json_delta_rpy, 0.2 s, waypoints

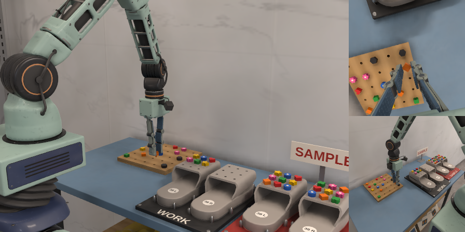R 495 8 82, 0 -1 -100, -100 -2 0, 22. Base. Camera -497 -849 536, 76 60 -25, 61 -79 -1

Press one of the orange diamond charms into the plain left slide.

{"arm": {"position": {"x": -30.7, "y": -74.5, "z": 40.0}, "rotation": {"roll": 0.1, "pitch": 0.3, "yaw": 0.0}, "grip": 0.09}, "base": {"forward": -0.2, "left": 0.2, "turn_left": 0.0}}
